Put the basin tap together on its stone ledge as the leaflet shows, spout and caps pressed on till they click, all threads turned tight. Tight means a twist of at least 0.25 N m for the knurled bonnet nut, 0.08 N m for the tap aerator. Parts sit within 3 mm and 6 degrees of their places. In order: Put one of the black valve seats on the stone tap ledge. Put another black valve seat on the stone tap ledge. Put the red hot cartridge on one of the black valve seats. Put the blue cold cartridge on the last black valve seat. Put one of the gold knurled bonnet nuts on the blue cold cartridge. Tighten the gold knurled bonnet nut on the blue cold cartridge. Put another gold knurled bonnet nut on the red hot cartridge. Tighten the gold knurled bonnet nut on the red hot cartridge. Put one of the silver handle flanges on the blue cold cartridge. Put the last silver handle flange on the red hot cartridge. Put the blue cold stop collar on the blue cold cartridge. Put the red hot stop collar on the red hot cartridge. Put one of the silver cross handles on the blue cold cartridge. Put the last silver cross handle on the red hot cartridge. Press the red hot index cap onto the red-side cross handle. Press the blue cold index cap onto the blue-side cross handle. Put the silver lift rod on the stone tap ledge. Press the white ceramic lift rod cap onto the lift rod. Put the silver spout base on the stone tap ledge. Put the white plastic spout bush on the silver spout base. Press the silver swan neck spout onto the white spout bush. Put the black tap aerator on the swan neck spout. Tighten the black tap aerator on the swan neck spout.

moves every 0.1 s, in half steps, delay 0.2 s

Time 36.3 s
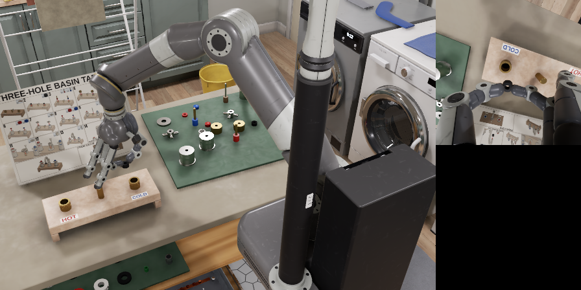C538 R421732517501600500424500435012t500480659i530606671m500515660r470608671e500618483

R409504448499502503500
R411508448
R414512448
R416514452
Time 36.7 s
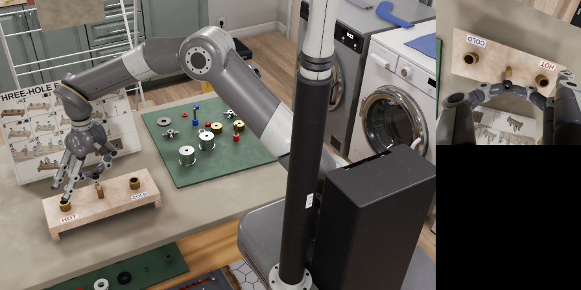C538 R401732505500600500424500435012t500480659i530606671m500515660r470608671e488628479

R432518461
R457520475
R481516490
R495506498
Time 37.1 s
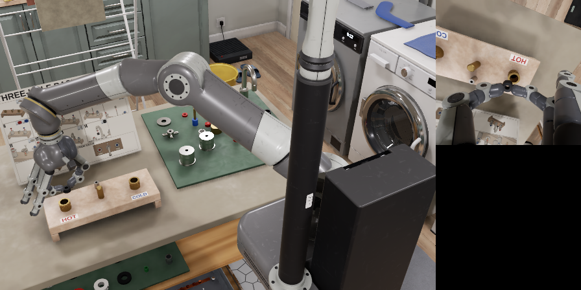C538 R385736495500600500424500435012t500480659i530606671m500515660r470608671e477639475

hold
hold
R500500500
hold
